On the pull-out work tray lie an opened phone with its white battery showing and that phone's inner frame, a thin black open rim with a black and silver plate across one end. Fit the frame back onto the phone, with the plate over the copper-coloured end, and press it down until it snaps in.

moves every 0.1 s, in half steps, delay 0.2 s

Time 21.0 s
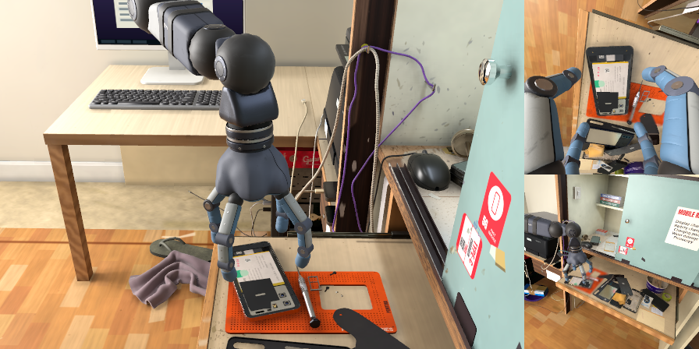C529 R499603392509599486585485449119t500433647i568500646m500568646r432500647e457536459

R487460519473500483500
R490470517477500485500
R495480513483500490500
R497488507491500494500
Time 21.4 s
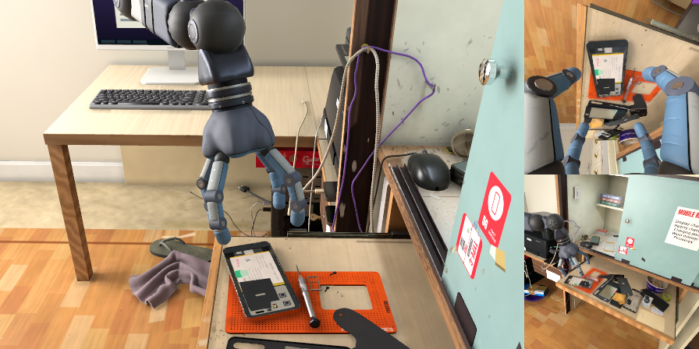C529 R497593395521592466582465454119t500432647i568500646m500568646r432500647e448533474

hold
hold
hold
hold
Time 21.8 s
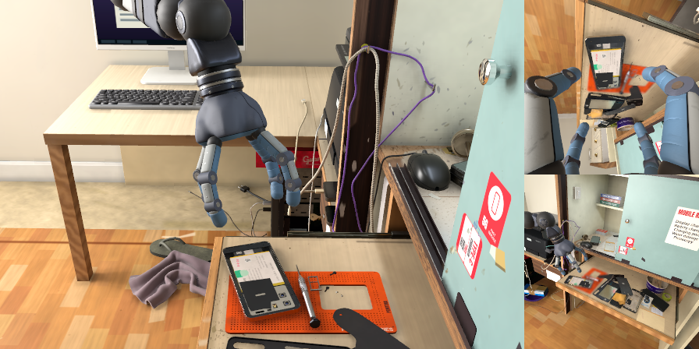C529 R497591396524589461580459456119t500432647i568500646m500568646r432500647e446532477

hold
hold
hold
hold
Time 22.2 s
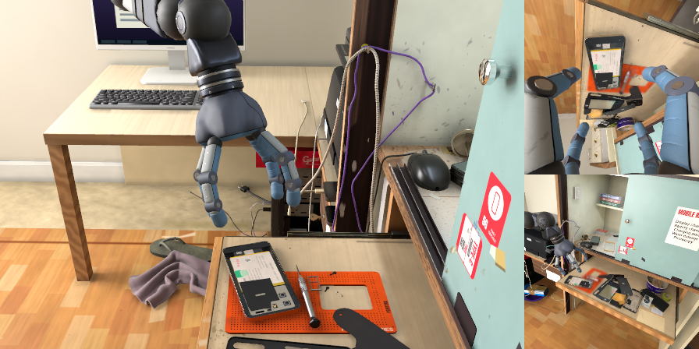C529 R497591396524589461580459456119t500432647i568500646m500568646r432500647e446532477

hold
hold
hold
hold
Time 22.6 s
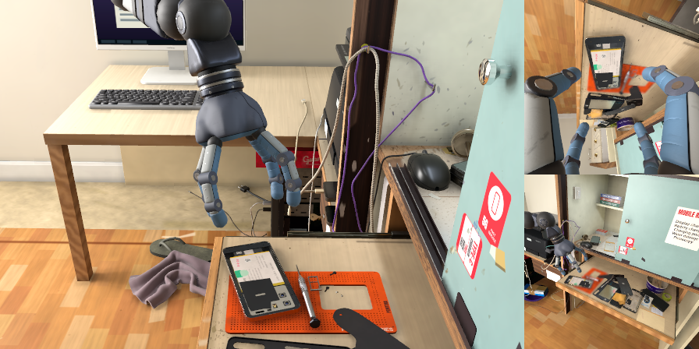C529 R497591396524589461580459456119t500432647i568500646m500568646r432500647e446532477

done
